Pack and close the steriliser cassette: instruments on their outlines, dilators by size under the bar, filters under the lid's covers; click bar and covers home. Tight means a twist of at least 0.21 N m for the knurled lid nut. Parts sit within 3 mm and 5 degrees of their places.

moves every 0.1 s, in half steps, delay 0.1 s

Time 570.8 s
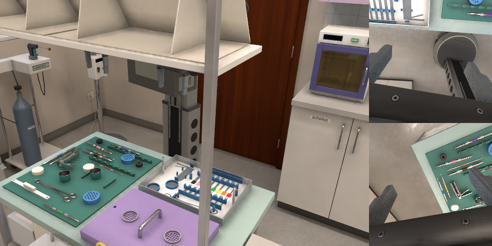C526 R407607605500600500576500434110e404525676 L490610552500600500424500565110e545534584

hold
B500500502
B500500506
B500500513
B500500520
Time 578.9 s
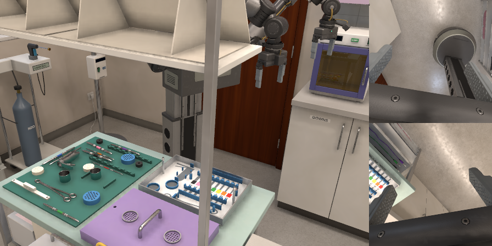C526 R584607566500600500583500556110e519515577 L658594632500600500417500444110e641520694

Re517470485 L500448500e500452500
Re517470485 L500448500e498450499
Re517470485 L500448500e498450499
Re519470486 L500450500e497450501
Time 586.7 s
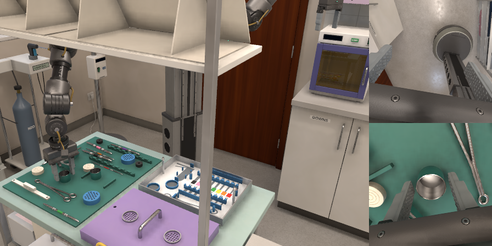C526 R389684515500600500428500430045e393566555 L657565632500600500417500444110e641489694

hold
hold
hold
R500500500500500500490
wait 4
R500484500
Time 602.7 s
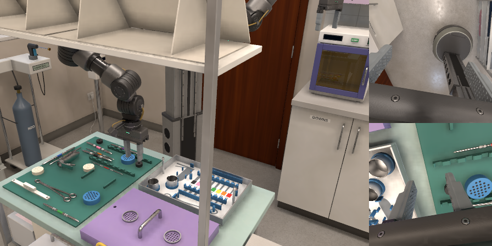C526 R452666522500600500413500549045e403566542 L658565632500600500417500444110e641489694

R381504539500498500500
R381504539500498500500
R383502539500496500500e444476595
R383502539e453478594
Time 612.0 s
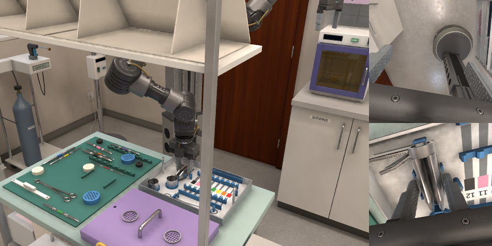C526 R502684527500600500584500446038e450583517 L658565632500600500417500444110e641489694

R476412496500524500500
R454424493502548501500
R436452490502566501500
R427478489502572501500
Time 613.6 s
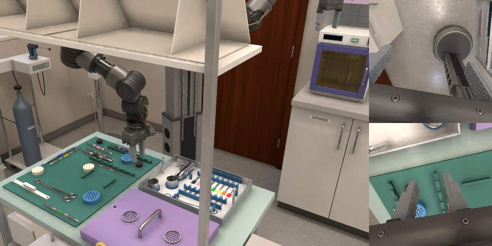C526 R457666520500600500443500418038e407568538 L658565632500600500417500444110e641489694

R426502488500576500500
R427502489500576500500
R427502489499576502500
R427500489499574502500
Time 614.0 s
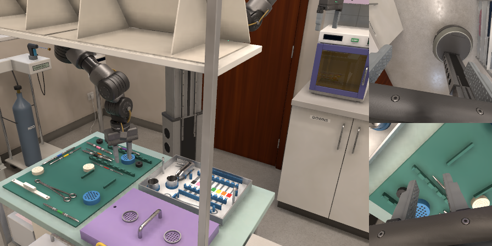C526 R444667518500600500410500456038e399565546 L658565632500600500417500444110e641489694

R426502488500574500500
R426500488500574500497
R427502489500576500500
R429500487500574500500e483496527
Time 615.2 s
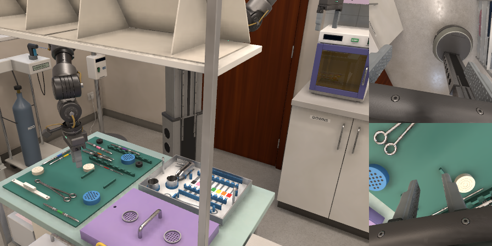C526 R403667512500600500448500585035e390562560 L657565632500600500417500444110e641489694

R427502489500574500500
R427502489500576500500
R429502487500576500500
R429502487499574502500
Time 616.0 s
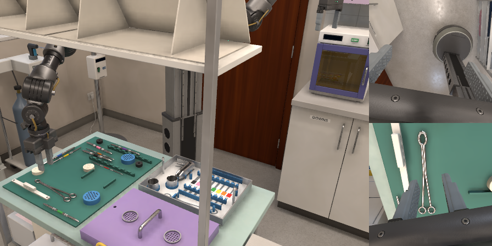C526 R376668507500600500539500592035e391563557 L657565632500600500417500444110e641489694

R485500497499516502500
hold
hold
R500498500500500500500
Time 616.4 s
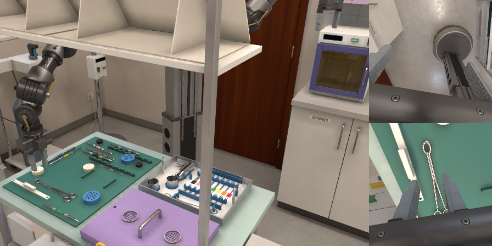C526 R372668507500600500553500585035e392564556 L657565632500600500417500444110e641489694

R500500500
hold
R504506498500500500487
R508516496
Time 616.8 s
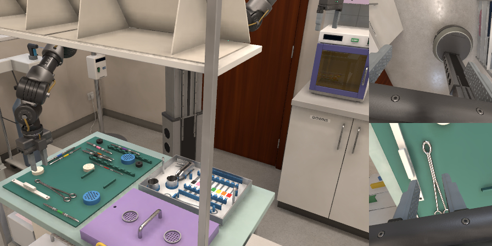C526 R372668507500600500553500585035e392564556 L657565632500600500417500444110e641489694

R515532493
R520550489
R521562488
R516566491
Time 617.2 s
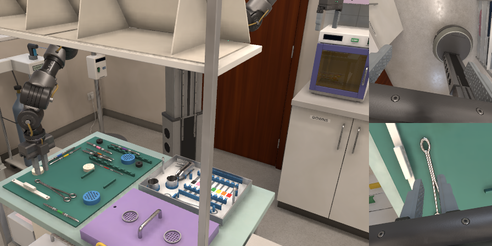C526 R374674505500600500553500585022e395566552 L657565632500600500417500444110e641489694

R508560496
R503546499
R500530500
R499516502
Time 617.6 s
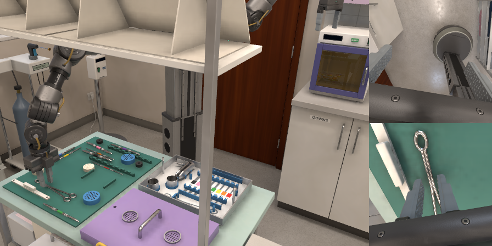C526 R376685504500600500553500585022e400571546 L658565632500600500417500444110e641489694

hold
R500502500
hold
R500500500500500500478
hold
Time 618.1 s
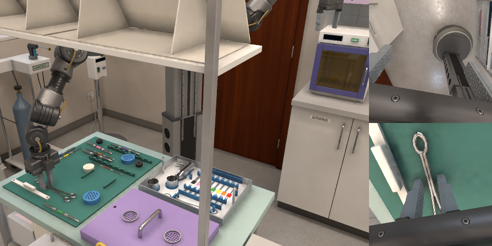C526 R376687504500600500553500585022e401573545 L658565632500600500417500444110e641489694

hold
hold
hold
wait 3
R500484500
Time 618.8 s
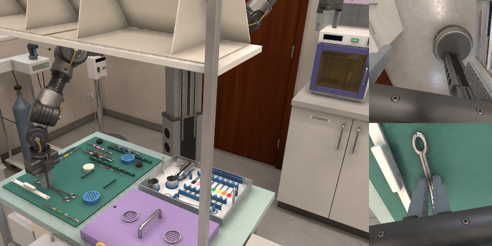C526 R376687504500600500553500585008e401573545 L657565632500600500417500444110e641489694

R500464500
R500436500
R504416501
R526406498
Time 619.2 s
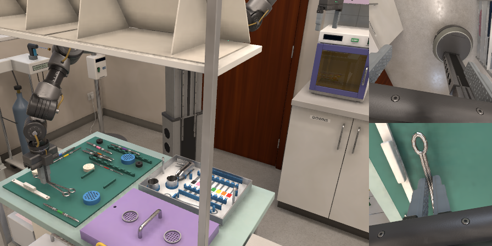C526 R376679504500600499553501585008e398569548 L657565632500600500417500444110e641489694

R552412495
R584440490
R608470484
R622492482
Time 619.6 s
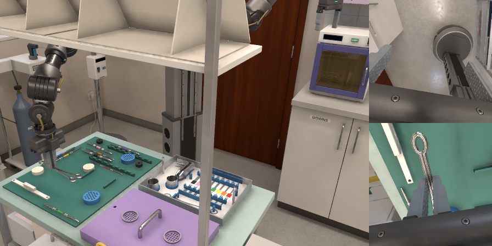C526 R387665503500600499553501585008e392563556 L657565632500600500417500444110e641489694

R625500481
R622502485
R622500485
R622498485
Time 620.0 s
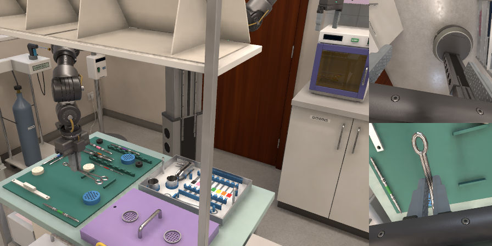C526 R410665499500600500553501585008e395564551 L658565632500600500417500444110e641489694

R622498485
R623500483
R623500483
R622500482
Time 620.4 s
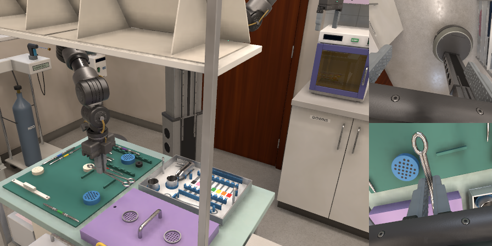C526 R433665496500600499553501585008e403566542 L657565632500600500417500444110e641489694

R621500484
R621500484
R622498485
R622498485
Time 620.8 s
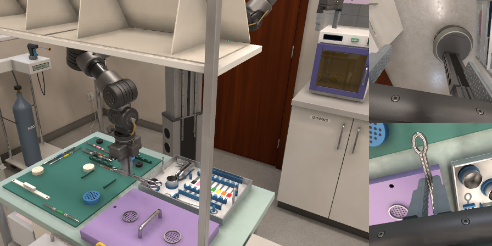C526 R456665493500600500553500585008e415569531 L657565632500600500417500444110e641489694

R623498483
R621500484
R621500484
R619508485e602508461
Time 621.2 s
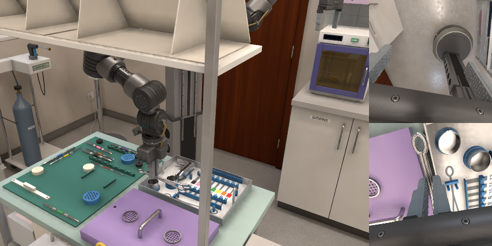C526 R479665489500600500553500585008e431572522 L658565632500600500417500444110e641489694

R611520487e602516468
R580546490e581526481
R549566495
R519566496
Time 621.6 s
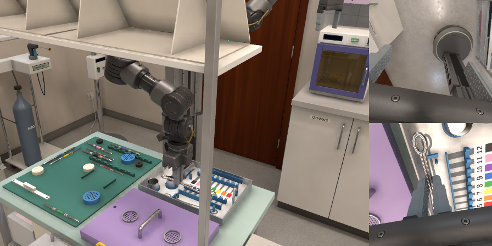C526 R498671487499600500553500585008e450575516 L658565632500600500417500444110e641489694

R504548498
R498524499
hold
R502500501
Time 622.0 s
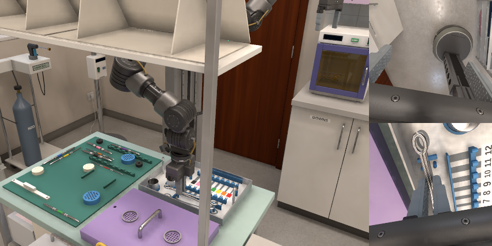C526 R499679486500600500553500585008e454581516 L657565632500600500417500444110e641489694

hold
hold
R498510499
R498520499
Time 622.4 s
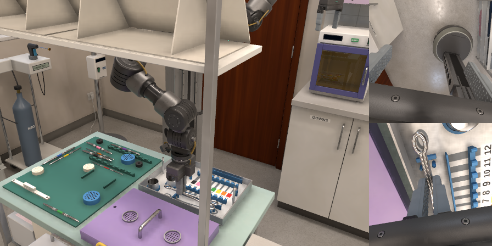C526 R499679487500600500553500585008e454581516 L658565632500600500417500444110e641489694

R499528502
R500526500
R500518500
R500512500
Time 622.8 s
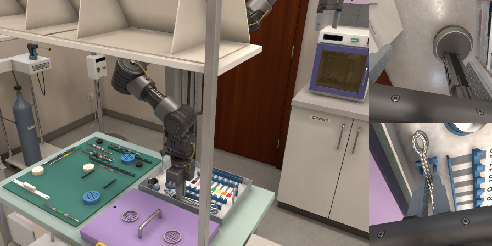C526 R499684486500600500553500585008e456583516 L658565632500600500417500444110e641489694

hold
hold
hold
R500500500500500500510
R500500500500500500507
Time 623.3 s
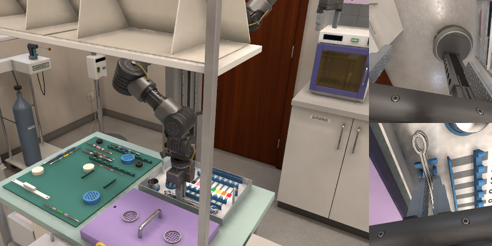C526 R499685487500600500553500585008e456584516 L658565632500600500417500444110e641489694

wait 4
R500500500
hold
hold
R500484500
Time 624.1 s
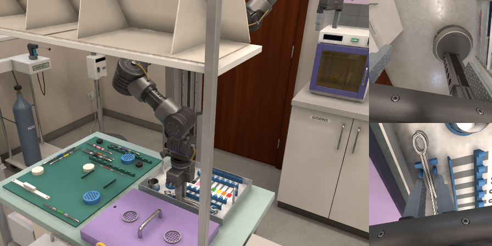C526 R499685486500600500553500585015e456584516 L658565632500600500417500444110e641489694

R500464500
R497434501
R491418506
R468416522
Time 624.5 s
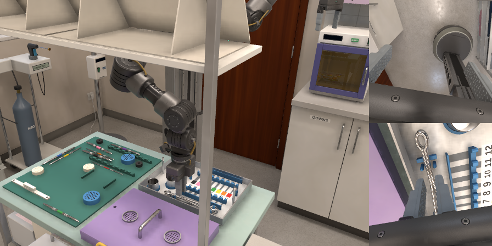C526 R499677486500600499553500585015e454581516 L658565632500600500417500444110e641489694

R440432538500500500504
R413460556e399468527
R398486563500500500504e391480539
R395502568e393484546
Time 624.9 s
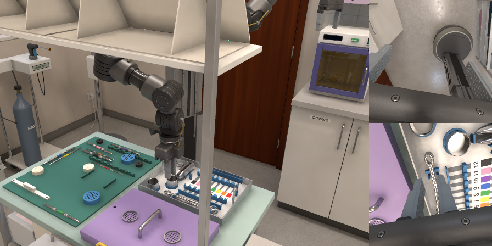C526 R487665494500600499553501585022e440573518 L658565632500600500417500444110e641489694

R395506568
R395504568
R396504567503500499505
R396504567
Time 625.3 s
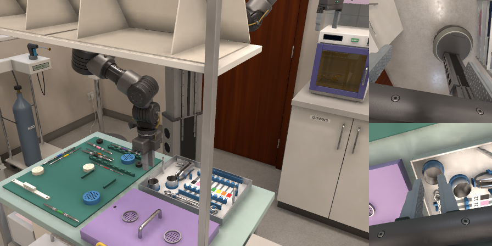C526 R468666507500600499553501585027e420571528 L657565632500600500417500444110e641489694

R395504568
R395504568
R395504568500500500504
R396504569
